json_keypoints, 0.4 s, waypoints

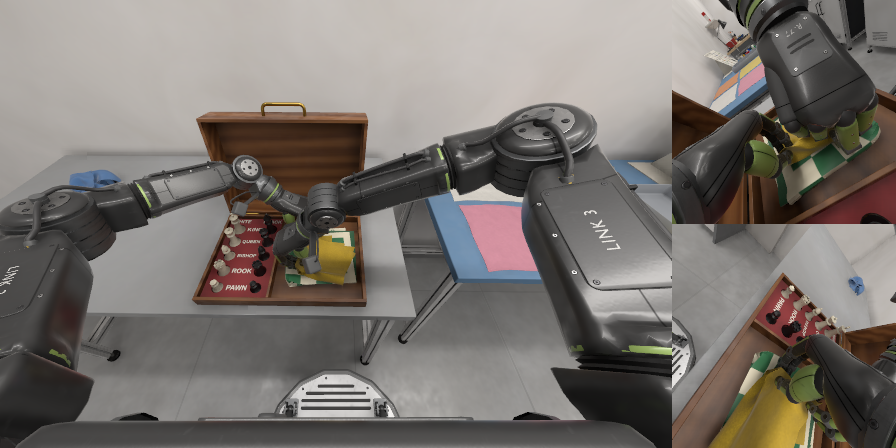R 398 92 46, 9 -15 -98, 9 98 -15, 0, tips 15 41 123, 24 57 125, 6 56 124, -10 43 56, -22 42 51. L 485 83 44, -11 -13 -99, 8 99 -14, 0, tips 17 -44 122, 24 -57 124, 6 -57 124, -10 -43 56, -22 -42 51. Base. Head 0 49. Camera 101 1 531, 66 0 -75, 0 -100 0
{"right": {"points": [386.7, 110.2, 163.8, 396.8, 81.7, 47.3, 398.7, 101.7, 44.3], "thumb": [15.4, 41.0, 122.7], "index": [24.2, 56.7, 124.5], "middle": [6.2, 56.2, 123.6], "ring": [-10.1, 43.0, 55.7], "little": [-21.8, 42.1, 50.8]}, "left": {"points": [498.3, 98.8, 162.4, 486.2, 92.7, 42.7, 484.6, 73.0, 45.6], "thumb": [16.8, -43.8, 121.8], "index": [23.6, -56.9, 124.3], "middle": [6.2, -56.9, 123.5], "ring": [-10.1, -42.8, 55.8], "little": [-21.9, -41.8, 50.9]}, "base": [0.0, 0.0, 0.000], "head": [-0.001, 0.850]}

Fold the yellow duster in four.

{"right": {"points": [386.3, 112.9, 162.9, 396.4, 83.8, 46.5, 398.4, 103.5, 43.5], "thumb": [18.1, 61.3, 113.5], "index": [21.9, 46.4, 120.5], "middle": [5.6, 47.3, 119.5], "ring": [-10.2, 43.3, 55.4], "little": [-21.1, 41.9, 51.1]}, "left": {"points": [497.2, 99.7, 161.3, 485.3, 93.3, 41.7, 483.7, 73.6, 44.6], "thumb": [18.4, -60.9, 113.8], "index": [21.7, -47.3, 120.3], "middle": [5.9, -49.2, 119.5], "ring": [-10.7, -42.3, 56.3], "little": [-21.5, -41.8, 50.9]}, "base": [0.0, -0.1, 0.000]}
